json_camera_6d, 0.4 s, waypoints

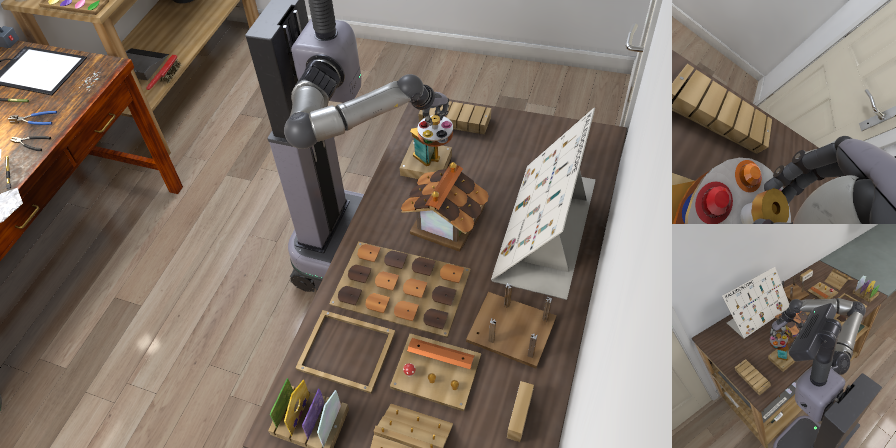R 275 -294 1921, 13 64 76, 75 -56 34, 19, tips 12 23 104, 20 54 106, 5 56 105, -8 34 52. Base. Camera 1527, -13 -63 -77
{"arm": {"position": [0.275, -0.294, 1.921], "rotation": [-0.646, -0.527, 0.551, 0.752, -0.564, 0.341], "gripper": 0.019, "thumb": [0.012, 0.023, 0.104], "index": [0.020, 0.054, 0.106], "middle": [0.005, 0.056, 0.105], "ring": [-0.008, 0.034, 0.052]}, "base": [0.000, 0.000, 0.000]}

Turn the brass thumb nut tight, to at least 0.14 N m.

{"arm": {"position": [0.276, -0.295, 1.921], "rotation": [0.235, -0.774, 0.587, 0.963, 0.102, -0.251], "gripper": 0.004, "thumb": [0.014, 0.037, 0.100], "index": [0.019, 0.046, 0.103], "middle": [0.005, 0.049, 0.102], "ring": [-0.008, 0.034, 0.049]}, "base": [0.000, 0.000, 0.000]}
